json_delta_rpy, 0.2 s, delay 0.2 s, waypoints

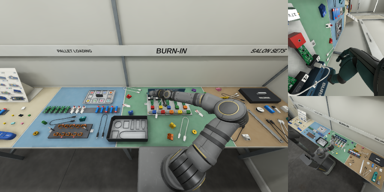R 576 86 104, 70 -6 -71, 16 98 8, 17, tips 14 19 90, 14 61 91, 6 37 61. Base. Head 0 48. Camera 18 158 698, 67 0 -74, 0 -100 0

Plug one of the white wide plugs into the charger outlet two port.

{"arm": {"position": {"x": -50.0, "y": -10.0, "z": 50.0}, "rotation": {"roll": -2.0, "pitch": 16.9, "yaw": 7.8}, "grip": 0.23, "thumb": {"thumb_x": -0.5, "thumb_y": 0.4, "thumb_z": 0.1}, "index": {"index_x": -0.3, "index_y": 0.5, "index_z": -0.4}, "middle": {"middle_x": 0.0, "middle_y": 0.1, "middle_z": 0.3}}, "base": {"forward": 0.2, "left": -0.1, "turn_left": 0.0}}
